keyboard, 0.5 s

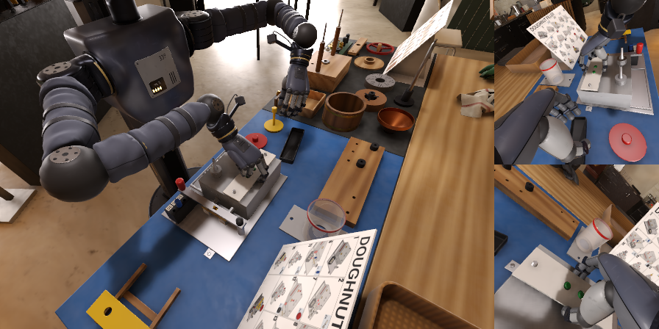R -18 530 439, -1 100 0, 82 1 -57, 53, tips 15 14 125, 24 82 125, 7 82 125, -11 43 56, -22 42 51. L 92 457 654, -31 95 -2, -5 0 100, 43, tips 15 -18 124, 21 -76 125, 4 -76 125, -13 -76 122, -28 -79 110. Base. Camera 625, -4 75 66, 100 5 0

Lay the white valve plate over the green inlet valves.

R> r4 w1 z6 thumb 0 -15 1 index 1 8 0 middle 1 8 0
